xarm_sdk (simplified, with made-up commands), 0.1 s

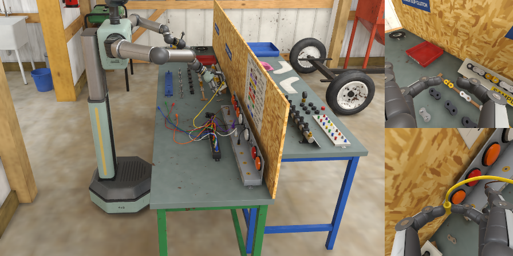R 740 -228 209, 83 -9 -55, -47 -64 -61, 8, tips 0 -15 128, 23 77 146, 0 10 131, -23 77 145. L 562 516 227, 73 50 -47, 57 -82 1, 25, tips 0 23 129, 23 -102 129, 0 -20 131, -23 -103 129. Base. Camera 420 -2284 1057, 5 87 -49, 100 -6 0
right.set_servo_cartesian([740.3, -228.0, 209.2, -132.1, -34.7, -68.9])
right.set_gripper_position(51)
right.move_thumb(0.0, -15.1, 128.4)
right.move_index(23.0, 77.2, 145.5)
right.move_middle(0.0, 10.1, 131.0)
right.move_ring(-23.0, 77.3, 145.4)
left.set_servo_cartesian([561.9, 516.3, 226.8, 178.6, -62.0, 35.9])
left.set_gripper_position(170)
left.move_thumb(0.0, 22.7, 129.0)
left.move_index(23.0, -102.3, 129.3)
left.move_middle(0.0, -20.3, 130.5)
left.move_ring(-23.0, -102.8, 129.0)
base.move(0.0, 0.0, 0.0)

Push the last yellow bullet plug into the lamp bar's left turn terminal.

right.set_servo_cartesian([760.1, -229.4, 196.6, -135.4, -43.6, -67.3])
right.set_gripper_position(0)
right.move_thumb(0.0, -4.1, 121.4)
right.move_index(23.0, 77.2, 145.7)
right.move_middle(0.0, -7.9, 119.1)
left.set_servo_cartesian([561.9, 516.1, 226.9, 178.5, -62.0, 36.0])
left.set_gripper_position(171)
left.move_thumb(0.0, 23.0, 129.2)
left.move_index(23.0, -101.8, 129.5)
left.move_middle(0.0, -20.4, 130.5)
left.move_ring(-23.0, -102.9, 128.7)
base.move(0.0, 0.1, 0.0)
